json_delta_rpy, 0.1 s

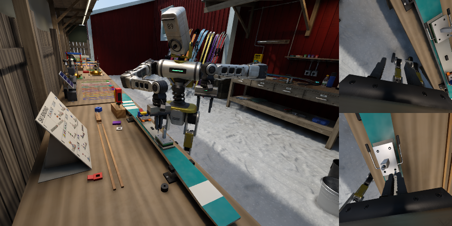R 486 12 142, 0 0 -100, 70 -71 0, 9. L 370 222 234, 0 0 -100, 0 -100 0, 50. Base. Camera 1209 271 515, -90 -25 -36, -29 95 6

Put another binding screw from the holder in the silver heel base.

{"right": {"grip": 0.00}}
